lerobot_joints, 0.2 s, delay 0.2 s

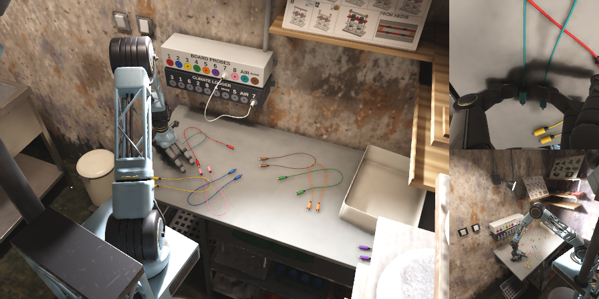R joints -34 48 1 106 -4 28 134, 586 359 6, 0 -3 -100, -10 -99 3, 24, tips 0 -25 158, 30 125 157, 0 23 160, -30 125 157. Torso joints 595. Base. Camera -249 -486 1239, 59 37 -72, 52 -85 -2
{"j1.pos": -34.2, "j2.pos": 48.0, "j3.pos": 0.8, "j4.pos": 105.7, "j5.pos": -3.9, "j6.pos": 27.5, "j7.pos": 134.0, "grip.pos": 16, "thumb_x.pos": 0.0, "thumb_y.pos": -24.8, "thumb_z.pos": 157.8, "index_x.pos": 30.3, "index_y.pos": 124.5, "index_z.pos": 156.8, "middle_x.pos": 0.0, "middle_y.pos": 23.0, "middle_z.pos": 159.7, "ring_x.pos": -30.3, "ring_y.pos": 124.5, "ring_z.pos": 156.8, "t1.pos": 595.2, "forward.pos": 0.0, "left.pos": 0.0, "turn_left.pos": 0.0}

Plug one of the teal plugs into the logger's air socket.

{"j1.pos": -35.1, "j2.pos": 47.9, "j3.pos": 0.5, "j4.pos": 107.1, "j5.pos": -3.8, "j6.pos": 26.1, "j7.pos": 134.7, "grip.pos": 16, "thumb_x.pos": 0.0, "thumb_y.pos": -24.6, "thumb_z.pos": 157.8, "index_x.pos": 30.3, "index_y.pos": 124.3, "index_z.pos": 157.0, "middle_x.pos": 0.0, "middle_y.pos": 23.3, "middle_z.pos": 159.9, "ring_x.pos": -30.3, "ring_y.pos": 124.6, "ring_z.pos": 156.8, "t1.pos": 595.1, "forward.pos": 0.1, "left.pos": 0.0, "turn_left.pos": 0.0}
